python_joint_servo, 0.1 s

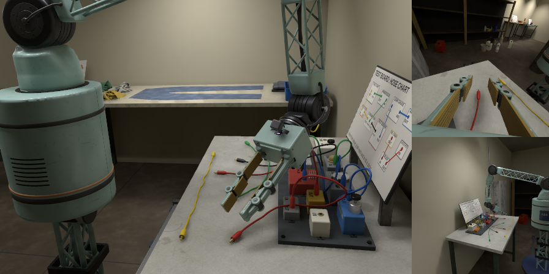R joints 85 68 106 -44 62 -5, -132 -539 79, -66 52 -54, 61 79 0, 51. Torso joints 348. Base. Camera -886 -612 501, 93 18 -31, 17 -98 -5
arm.servo_j([1.484, 1.187, 1.845, -0.775, 1.074, -0.091])
arm.gripper.move(0.051)
torso.move(0.348)
base.move(0.000, 0.000, 0.000)

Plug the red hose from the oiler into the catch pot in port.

arm.servo_j([1.484, 1.210, 1.844, -0.795, 1.048, -0.070])
